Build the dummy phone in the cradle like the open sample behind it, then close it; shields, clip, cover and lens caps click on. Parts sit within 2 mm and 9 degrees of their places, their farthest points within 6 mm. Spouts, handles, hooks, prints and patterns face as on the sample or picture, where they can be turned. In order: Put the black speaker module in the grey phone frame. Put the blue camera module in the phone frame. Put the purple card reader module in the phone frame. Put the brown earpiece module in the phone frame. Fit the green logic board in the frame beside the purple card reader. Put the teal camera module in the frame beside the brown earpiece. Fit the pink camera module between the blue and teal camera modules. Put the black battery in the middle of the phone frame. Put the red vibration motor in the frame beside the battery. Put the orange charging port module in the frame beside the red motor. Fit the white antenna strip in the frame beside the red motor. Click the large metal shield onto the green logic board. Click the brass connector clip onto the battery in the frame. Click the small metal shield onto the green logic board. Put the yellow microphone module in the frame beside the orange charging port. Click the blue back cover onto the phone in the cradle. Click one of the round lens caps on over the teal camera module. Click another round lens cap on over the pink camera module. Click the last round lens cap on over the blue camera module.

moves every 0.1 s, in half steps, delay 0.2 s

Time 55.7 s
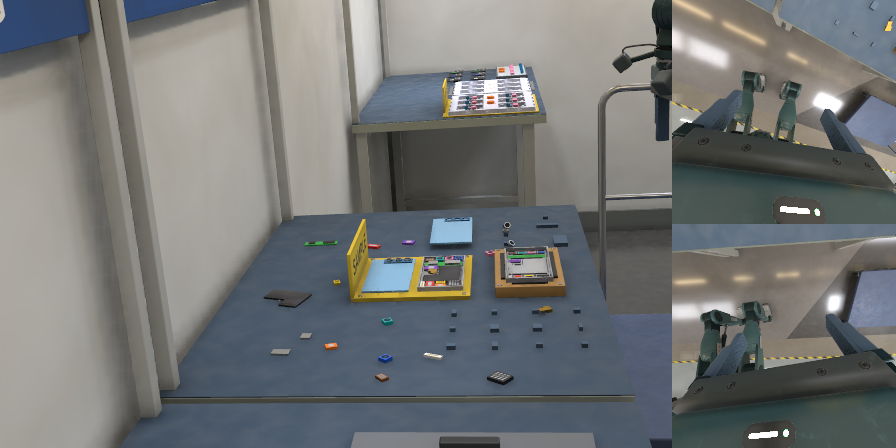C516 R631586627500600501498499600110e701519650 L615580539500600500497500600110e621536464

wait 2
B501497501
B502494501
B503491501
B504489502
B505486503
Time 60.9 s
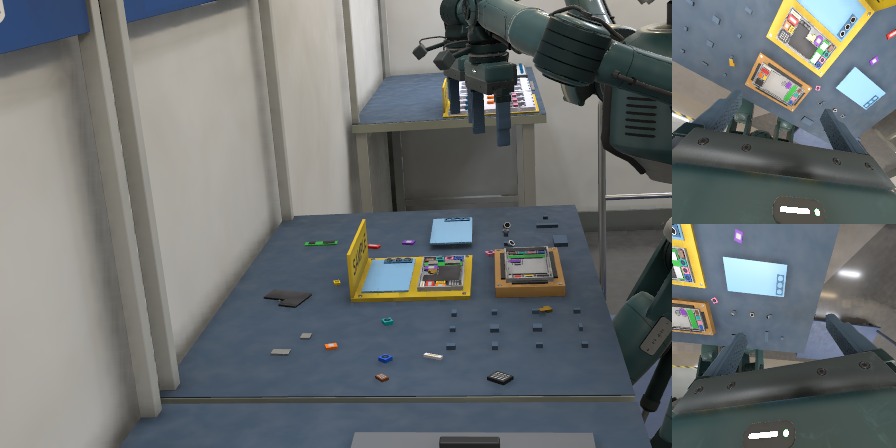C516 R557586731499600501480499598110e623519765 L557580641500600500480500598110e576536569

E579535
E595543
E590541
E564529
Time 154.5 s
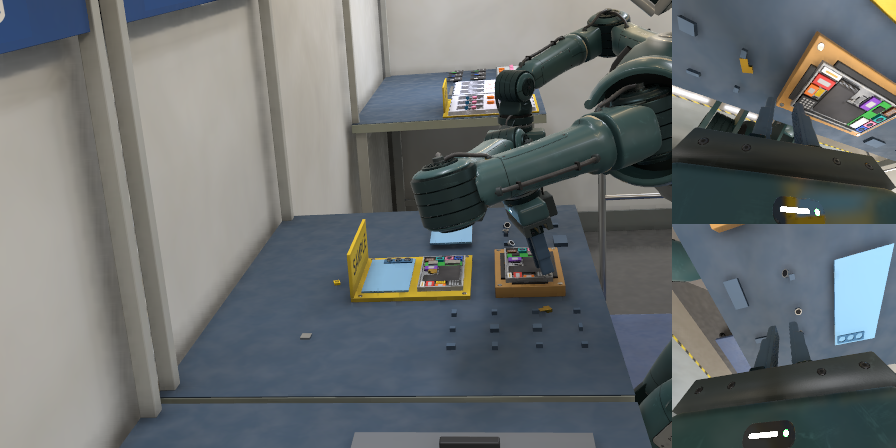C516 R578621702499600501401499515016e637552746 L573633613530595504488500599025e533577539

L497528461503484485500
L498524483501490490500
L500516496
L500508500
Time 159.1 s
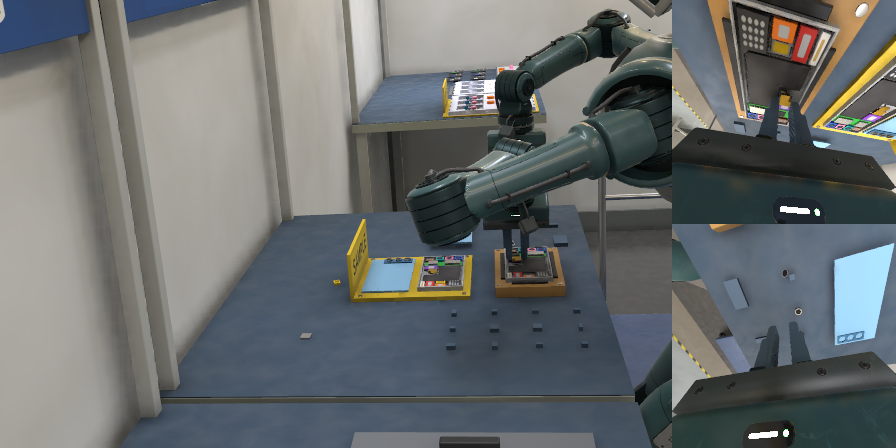C516 R578621702499600501401499515016e637552746 L567637647506592540401500515015e529585559

L500500500500500500500
hold
hold
hold
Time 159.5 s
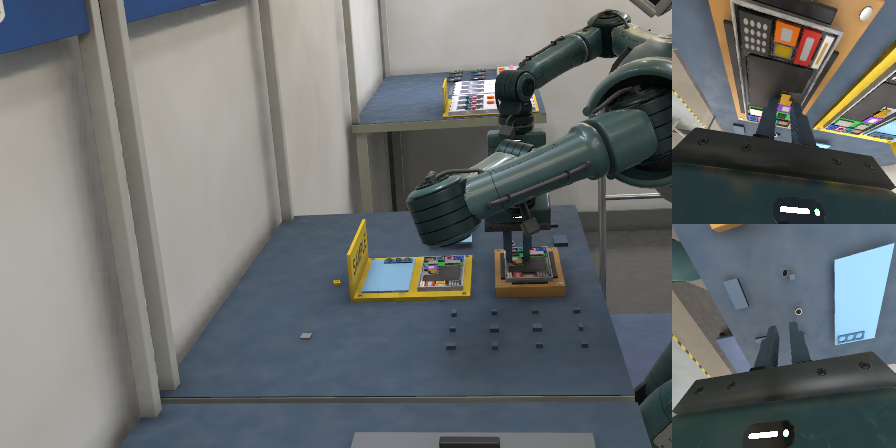C516 R578621702499600501401499515016e637552746 L567637647505592539401499514019e529586559

L500488500
L500480500497500499481
L501488497485500501500
L500502496471500505500
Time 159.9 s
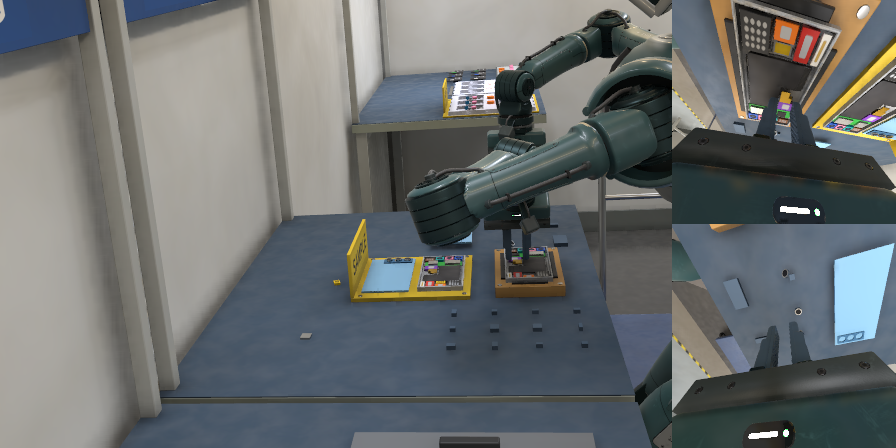C516 R578621702499600501401499515016e637552746 L567635647506592539401500514017e528585559

L500506496463500507500
L499506494460500506500
L499504494462500505500
L500504496469500506500
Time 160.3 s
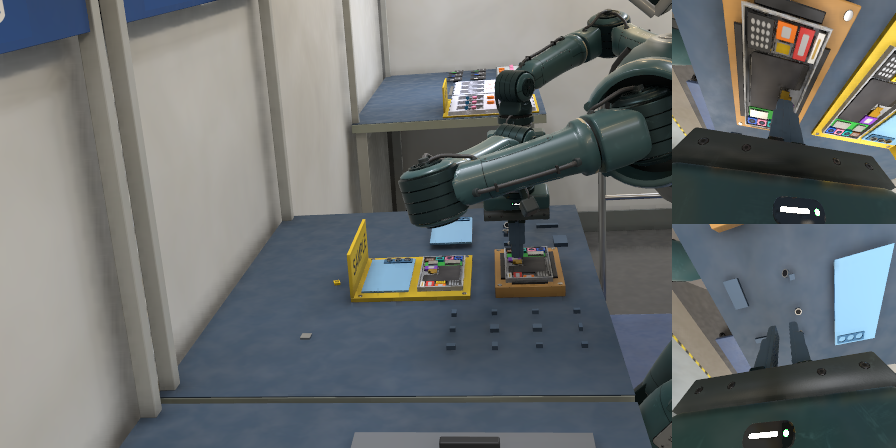C516 R578621702499600501401499515016e637552746 L567635646503598518401500514000e527582570

L501508497481500503500
L499514498
L499524498
L500530500
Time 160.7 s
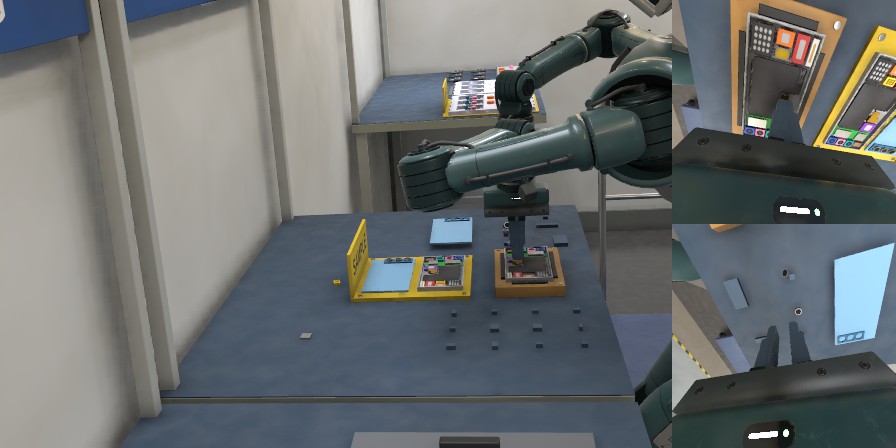C516 R578621702499600501401499515016e637552746 L567637645500600499401500514000e527580582

L500530500
hold
hold
hold
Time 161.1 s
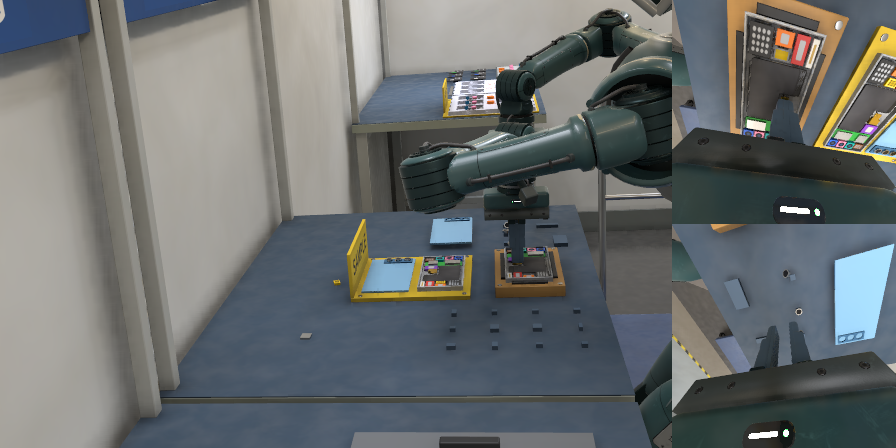C516 R578621701499600502401499515016e637552746 L567638645499600500401499515000e527581582

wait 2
L502504499
L496482497
L477474487504502498500
L454478475506502499525
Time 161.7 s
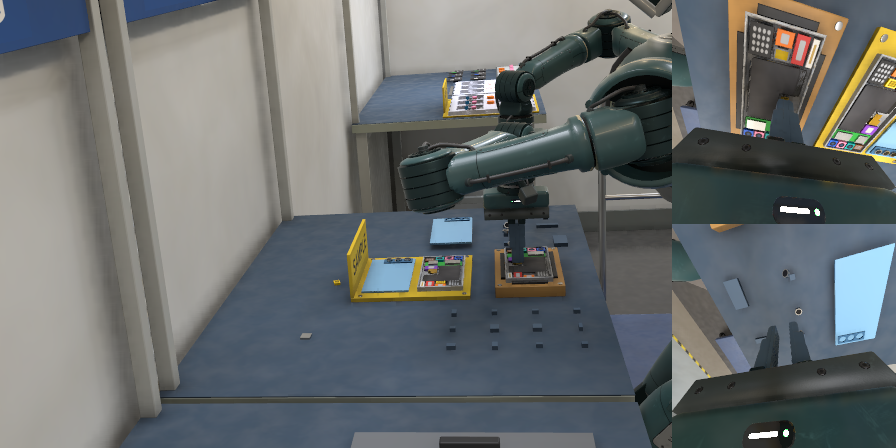C516 R578622702499600501401499515016e637552746 L567636645500600499401500514000e527580582

L430488463506502499500
L413496454504502500500
L407500451506502499500
L404500450506502499500e513482406
